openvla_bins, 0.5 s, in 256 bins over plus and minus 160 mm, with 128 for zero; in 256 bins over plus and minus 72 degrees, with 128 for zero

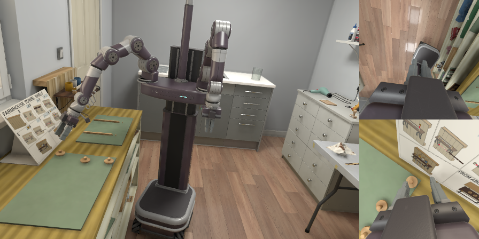R -630 83 1351, -49 87 -4, -68 -36 64, 56. L 150 51 1328, -10 93 37, -100 -9 -4, 13. Base. Camera 739, 10 -93 -37

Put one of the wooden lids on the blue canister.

132 146 115 135 129 119 152 128 128 128 128 128 128 36 128 128 128
